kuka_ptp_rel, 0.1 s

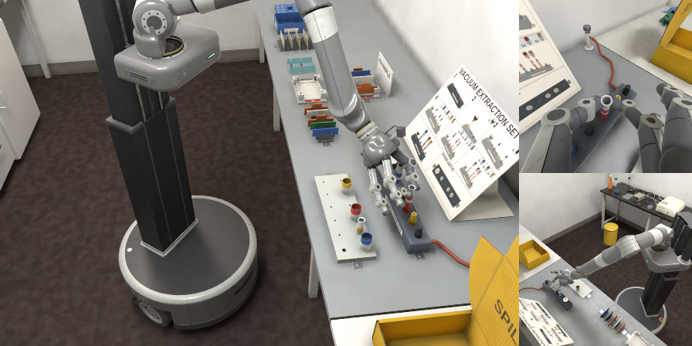R joints -38 70 -36 92 19 -24 129, 838 58 129, 80 -17 -57, -19 -98 2, 9, tips 0 -16 174, 30 95 176, 0 17 177, -30 95 176. Torso joints 908. Base. Camera 1005 -917 1006, -42 62 -67, 84 54 -3

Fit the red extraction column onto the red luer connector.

PTP_REL {A1 0.00, A2 -0.54, A3 -0.01, A4 0.29, A5 -0.21, A6 0.14, A7 -0.18}
GRIP(0.2)
